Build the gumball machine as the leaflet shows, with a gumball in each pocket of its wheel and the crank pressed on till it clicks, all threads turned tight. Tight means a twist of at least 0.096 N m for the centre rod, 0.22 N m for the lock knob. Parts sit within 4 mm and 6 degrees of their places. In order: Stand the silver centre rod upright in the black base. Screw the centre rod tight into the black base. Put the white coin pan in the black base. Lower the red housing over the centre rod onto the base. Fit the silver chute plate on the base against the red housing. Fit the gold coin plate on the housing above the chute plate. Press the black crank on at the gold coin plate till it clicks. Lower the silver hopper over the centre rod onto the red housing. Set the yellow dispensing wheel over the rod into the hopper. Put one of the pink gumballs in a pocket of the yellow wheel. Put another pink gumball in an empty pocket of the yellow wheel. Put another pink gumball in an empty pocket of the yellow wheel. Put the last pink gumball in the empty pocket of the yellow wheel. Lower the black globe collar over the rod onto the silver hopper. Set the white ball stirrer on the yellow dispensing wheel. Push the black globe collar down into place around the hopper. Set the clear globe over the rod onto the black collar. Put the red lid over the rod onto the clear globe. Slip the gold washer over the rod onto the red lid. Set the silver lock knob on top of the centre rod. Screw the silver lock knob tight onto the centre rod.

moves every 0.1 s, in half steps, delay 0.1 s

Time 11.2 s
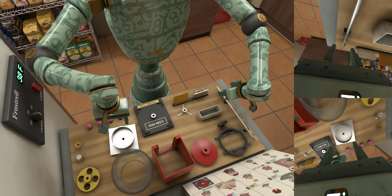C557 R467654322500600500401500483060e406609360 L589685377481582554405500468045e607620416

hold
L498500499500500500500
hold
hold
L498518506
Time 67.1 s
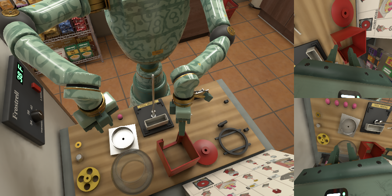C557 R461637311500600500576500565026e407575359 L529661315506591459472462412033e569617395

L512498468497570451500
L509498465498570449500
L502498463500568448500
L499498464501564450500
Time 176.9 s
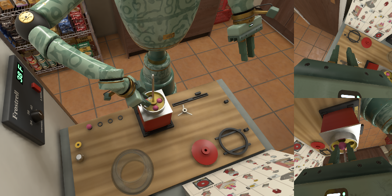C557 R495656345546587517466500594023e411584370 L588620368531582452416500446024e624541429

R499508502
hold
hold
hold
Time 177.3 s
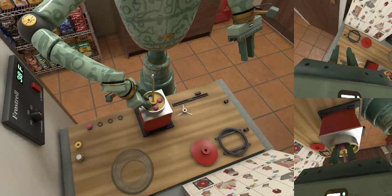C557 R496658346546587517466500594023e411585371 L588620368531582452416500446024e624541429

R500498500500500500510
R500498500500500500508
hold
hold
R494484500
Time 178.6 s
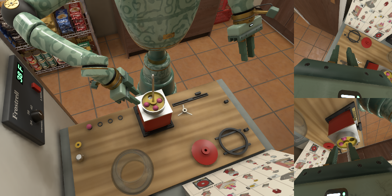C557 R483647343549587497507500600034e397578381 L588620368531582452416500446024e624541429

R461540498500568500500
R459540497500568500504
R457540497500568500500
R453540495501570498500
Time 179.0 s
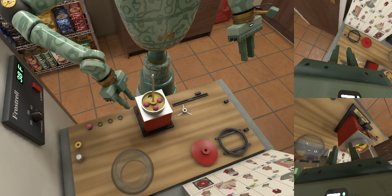C557 R476655342543587476548500588038e392580387 L588620368531582452416500446024e624541429

R449540494500570500500
R445540495500570500500
R441540494500570500500
R437540492500568500504
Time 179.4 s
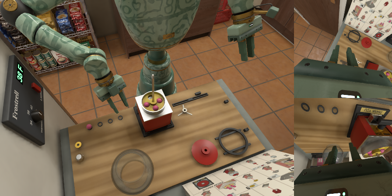C557 R465663341527587458584500554038e391583390 L588620368531582452416500446024e624541429

R433540493500570500500
R428540494500570500500
R424540494500570500500e507508492
R422540494500570500500e509510490
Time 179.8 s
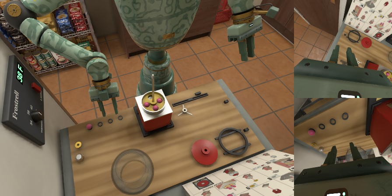C557 R451672340504587450600500507042e392586389 L588620368531582452416500446024e624541429

R422538494500570500500
R423540498502568501500
R423540498502568501500
R431534499500560500500
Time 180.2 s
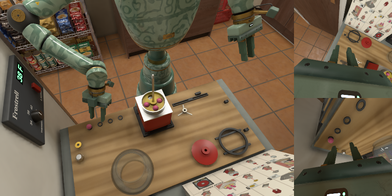C557 R435680339480587455591500459042e394589388 L588620368531582452416500446024e624541429

R450526499500546500500
R470516501500528500500
hold
R497500501
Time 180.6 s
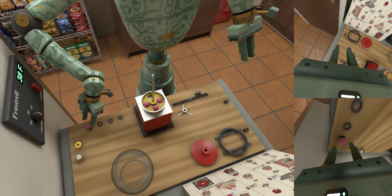C557 R425685338468587462576500434042e395591387 L588620368531582452416500446024e624541429

hold
hold
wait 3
R499516496502500501500
R497534491
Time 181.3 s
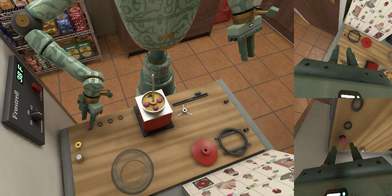C557 R425685338468587462576500435042e395591387 L588620368531582452416500446024e624541429

R495538490
R496528492
hold
R498502499
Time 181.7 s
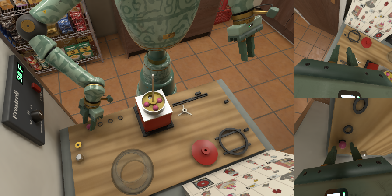C557 R424692336467587463576501435042e398594385 L588620368531582452416500446024e624541429

hold
R500500500500500500478
hold
hold
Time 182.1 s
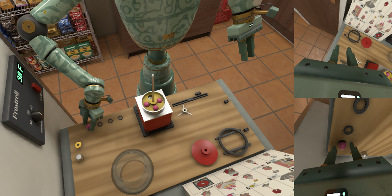C557 R424692336467587463576501435025e398594385 L588620368531582452416500446024e624541429

hold
hold
R500498500500500500496
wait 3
R503470503
R511438506500496500500
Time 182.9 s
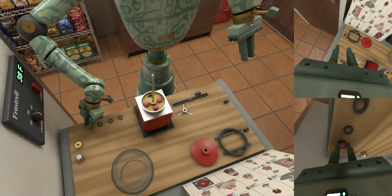C557 R425690336467587463576501435023e397593385 L588620368531582452416500446024e624541429

R544424514500482500500
R580428526500466500500e492474499
R600430534500458500500
R608432537500456500500
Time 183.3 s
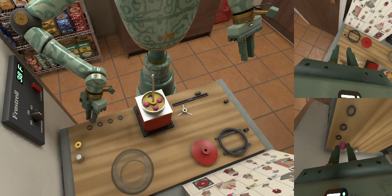C557 R436677340474587458585500448023e395588386 L588620368531582452416500446024e624541429

R610434537500454500500
R612434538500452500500
R612434536498452499500
R614436537500454500500e541502458
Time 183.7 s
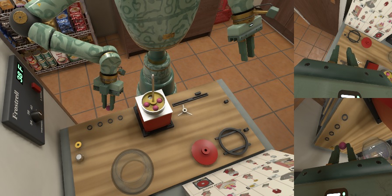C557 R458663348489587452598500478023e398588382 L588620368531582452416500446024e624541429

R613438534500454500500e549498453
R614438532500452500500e556498451
R615448529500454500500e565500447
R610458525500458500500e571500449
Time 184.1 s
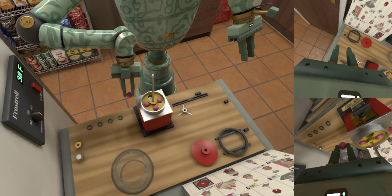C557 R482650354505587451599501512023e410588372 L588620368531582452416500446024e624541429

R585474517499468497500e557500466
R556486510499478497500
R526496504
R508498502500496500500
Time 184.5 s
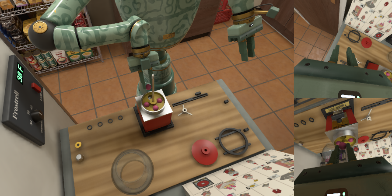C557 R498645357516587452595500532023e419588366 L588620368531582452416500446024e624541429

hold
hold
hold
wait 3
R502520488
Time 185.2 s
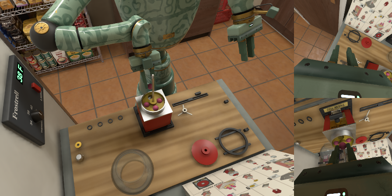C557 R498645357516587453594500533023e419588366 L588620368531582452416500446024e624541429

R504540476
R502550473
R503544478
R502532488
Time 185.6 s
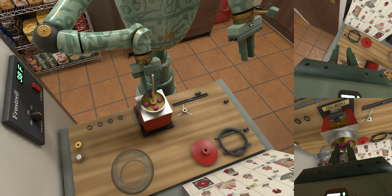C557 R499653353516587453595501533023e420593367 L588620368531582452416500446024e624541429

R501520498
R501510498
hold
hold
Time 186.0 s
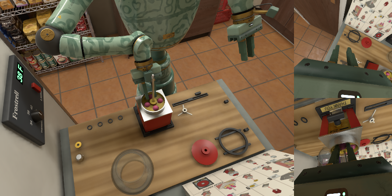C557 R499657352516587453594500533023e420594368 L588620368531582452416500446024e624541429

hold
R501498498498500499510 L506524483500502500500
R500494500498498499508 L510552463502506501503
R497474510 L515576446502508501500
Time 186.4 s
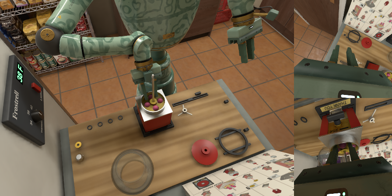C557 R499657352517586452594500533031e420594368 L589625364530583452415501447025e624545427

R494448519 L518584438501510503500
R489428528 L516590436499510502500
R484424524501498503500 L516590436499510502500e500592475
R465440491505484504500 L516592436499510502500e493592477
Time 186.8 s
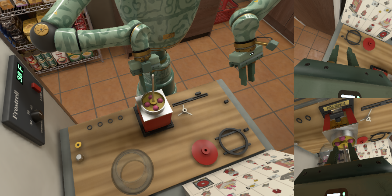C557 R497644356517586453594500534031e417588367 L592643351526583451412500453027e623561420

R446464453511470506500 L519594435502512501503e486582479
R434480424513460506500 L517592434500512500500e474574475
R431486413513456506500 L517592434499510502500e465572472
R437490408510456507500 L519592435499510502500
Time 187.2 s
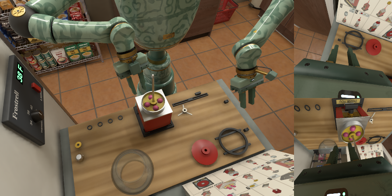C557 R484639343523591466582500557031e401580377 L596663338522584451409501459030e618577415

R440490407508458507500 L519590435499510502500
R441490403508458509500 L518586438500510500500
R440492405507458511500 L513576445500510500500
R443494410506458513500 L509556459
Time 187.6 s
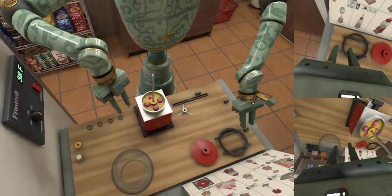C557 R472637324526594480562500579031e400578378 L600681325519585451406501466030e605593409

R449494418505462512500 L507536473499504502500
R463494440504472508500 L504514487
R476496463502482507500 L503504497
R487498481
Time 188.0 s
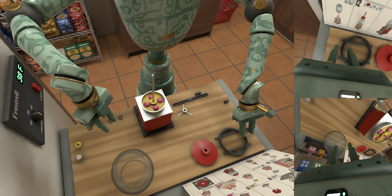C557 R463636310524596489544499590031e405578374 L601686321517585450405500467030e600599409

hold
hold
hold
hold
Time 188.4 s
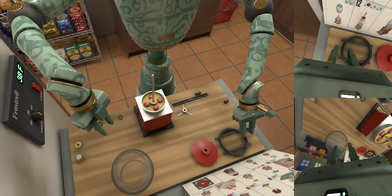C557 R463636309523597489543500590031e406578373 L601686321517585450405500467030e599599409

L502516492499500497500
L504532487499498497500
L501532490
L501520496
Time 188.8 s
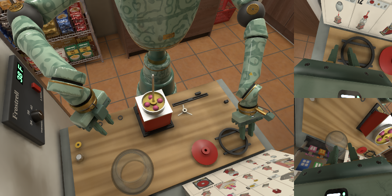C557 R463636309523597489543500590031e406578373 L602691320518585450406501467030e592605408

L502510501
R501498503
hold
hold
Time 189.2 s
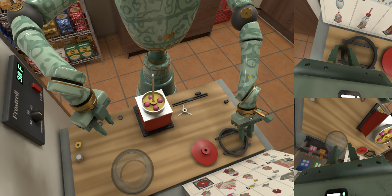C557 R463636309523597489543500590031e406578373 L602692320518585450406501467030e590607409

hold
L499500502
L499504502
L500506500
L500508500
L500508500
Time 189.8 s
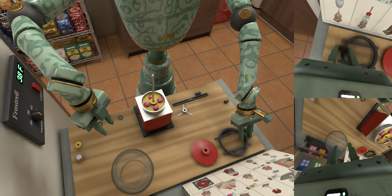C557 R463636309523597489543500590031e406578373 L602693320518585450406501467030e587609409

L500508500
L499498502
hold
hold
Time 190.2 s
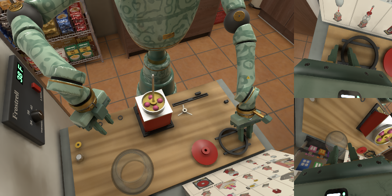C557 R463636309523597489543500590031e406578373 L602693320518585450406501467030e587609409

hold
hold
L500500500
L502500501
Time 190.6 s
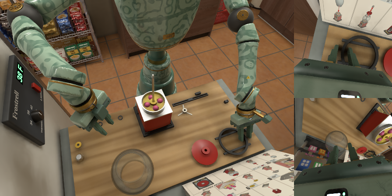C557 R463636309523597489543500590031e406578373 L602694320518585450406501467030e586609409

L500494500
L502486501
L502486501
hold
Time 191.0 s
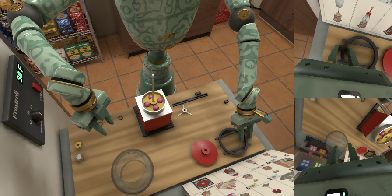C557 R463636309523597489543500590031e406578373 L602692320518585450406501467030e590607408

L499498502
L497498501500500500470
hold
hold
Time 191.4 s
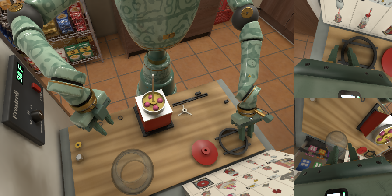C557 R463636309523597489543500590031e406578373 L602692320518585450406501467012e591607409

hold
hold
hold
L498470499
L493438502
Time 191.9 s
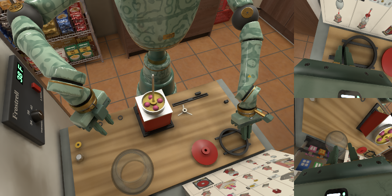C557 R463636309523597489543500590031e406578373 L602688319519584450406501466008e593605408

L474414508500506500500
L448406517501512503500
L433400520502514501500e545410498
L424400522502514501500e527412496
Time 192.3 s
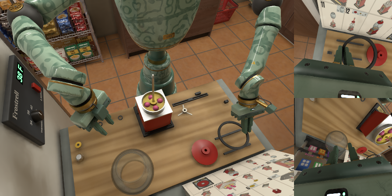C557 R463636309523597489543500590031e406578373 L593671322515584449404500473008e606587408

L424402522502514501500
L422400521500516500500
L422402521500516500500
L422402521502516501500
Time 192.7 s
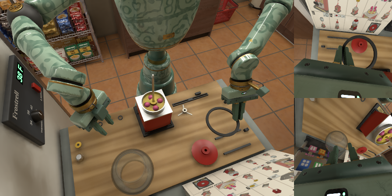C557 R463636309523597489543500590031e406578373 L575649326509584447401501484008e608572408

L420400520502516501500
L420402520502516501500
L419404522500516500500
L417406522500516500500
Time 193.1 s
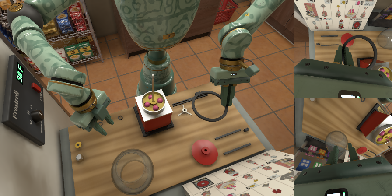C557 R463636309523597489543500590031e406578373 L560631330504585447400501494008e606559407

L415408523501516503500e467438498
L410412524501516503500
L406422524500516500500
L398434528500516500500
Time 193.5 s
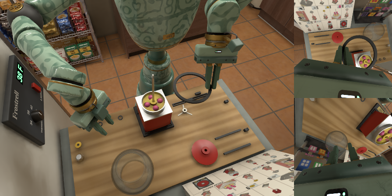C557 R463636309523597489543500590031e406578373 L539611335496585447400500507008e598547407

L392454530500516500500
L389480531500516500500
L409518527500514500500
L437550520499510502500
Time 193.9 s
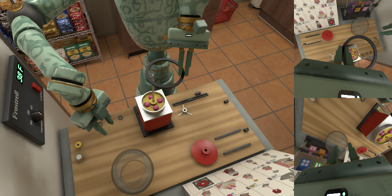C557 R463636309523597489543500590031e406578373 L520609341492585448401501517008e585544404

L469576511e476536482
L490586505
L499590502
L499590502
